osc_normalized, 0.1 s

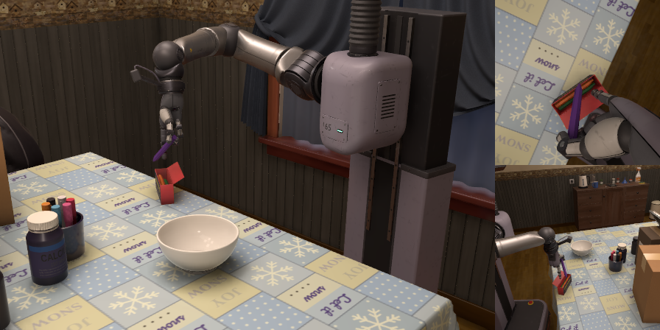R 434 -198 143, 21 79 -57, -14 -56 -82, 34, tips 23 32 101, 23 121 81, 4 37 95, -8 31 49. Camera 970 908 534, -52 -78 -34, -83 55 0

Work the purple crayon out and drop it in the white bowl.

[0.027, 0.114, 0.006, -0.067, -0.026, 0.034, 0.52, 0.000, 0.000, 0.000, 0.000, 0.000, 0.000, 0.000, 0.000, 0.000, 0.000, 0.000, 0.000]
